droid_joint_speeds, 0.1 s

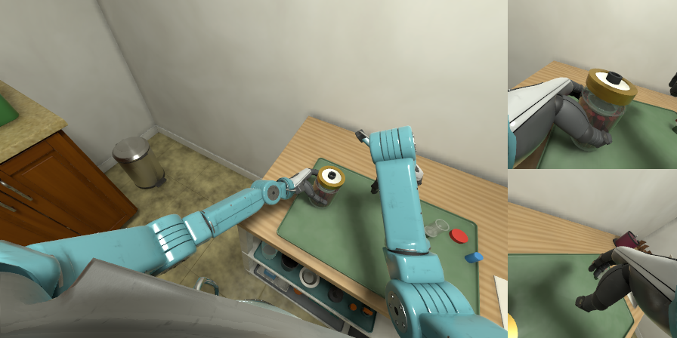R joints 30 2 -16 96 -30 -113 68, 496 -257 159, 0 0 -100, 37 -93 0, 57, tips 15 13 125, 24 85 125, 7 83 125. L joints 30 -1 -44 57 61 -16 25, 516 -112 61, 1 -87 -50, -100 -1 0, 73, tips 15 -3 124, 21 -90 126, 4 -92 125. Torso joints 413. Base. Camera 109 19 642, 59 15 -79, 25 -97 0

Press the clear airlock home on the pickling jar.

[-0.32, 0.42, 0.40, 0.24, 0.38, 0.37, -0.35, 0.32, 0.000, 0.000, 0.000, 0.000, 0.000, 0.000, 0.000, 0.000, 0.000, 0.00, 0.00, 0.00, 0.00, 0.00, 0.00, 0.00, 0.40, 0.000, 0.000, 0.000, 0.000, 0.000, 0.000, 0.000, 0.000, 0.000, 0.000, 0.000, 0.000, 0.00]
